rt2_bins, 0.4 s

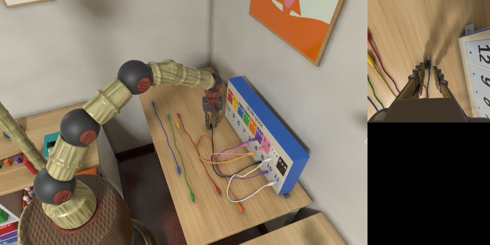R 750 152 33, 2 2 -100, 91 -42 1, 24. Camera 242 -584 989, 29 62 -72, 88 -48 -6

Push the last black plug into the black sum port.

0 128 128 118 128 128 128 255
